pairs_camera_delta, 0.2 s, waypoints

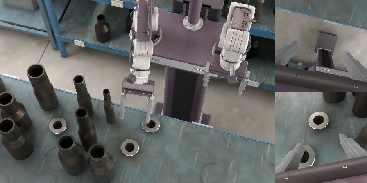R -10 96 1571, -10 94 33, -98 -15 11, 85. L 297 -19 1480, 2 50 86, -96 -24 16, 110. Camera 2869, -2 -50 -86

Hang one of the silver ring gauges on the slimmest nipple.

R: position x=+27 y=+0 z=+11 rotation rx=+0.5 ry=+0.4 rz=+0.2 | L: position x=+0 y=+0 z=+0 rotation rx=-0.1 ry=+0.0 rz=+0.0
